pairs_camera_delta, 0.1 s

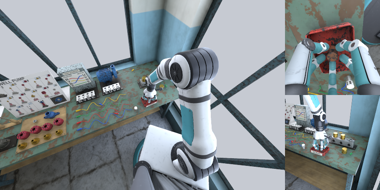R 62 31 889, 0 52 85, -66 64 -39, 36, tips 0 -26 146, 24 -8 145, 15 21 146, -15 21 146, -24 -8 146. Base. Head 18 58. Camera 811, 0 -52 -85

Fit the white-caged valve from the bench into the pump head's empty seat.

position x=+0 y=-1 z=-2 grip=+1 thumb thumb_x=+0 thumb_y=-1 thumb_z=+0 index index_x=+1 index_y=+0 index_z=+1 middle middle_x=+1 middle_y=+1 middle_z=+0 ring ring_x=-1 ring_y=+1 ring_z=+0 little little_x=+0 little_y=+0 little_z=+1 | base forward=+0 left=+0 turn_left=+0.0 | head pan=-0.1 tilt=-0.2
